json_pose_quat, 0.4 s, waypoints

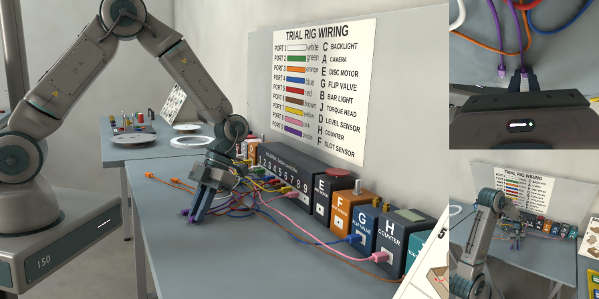R 415 163 866, -23 -44 -87, 89 -46 0, 15. Base. Camera 768 -618 1237, -33 91 -24, 94 34 0
{"arm": {"position": [0.415, 0.163, 0.866], "rotation": [0.133, 0.826, 0.501, -0.220], "gripper": 0.015}, "base": [0.000, 0.000, 0.000]}

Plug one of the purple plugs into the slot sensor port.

{"arm": {"position": [0.425, 0.157, 0.922], "rotation": [0.147, 0.791, 0.556, -0.210], "gripper": 0.000}}
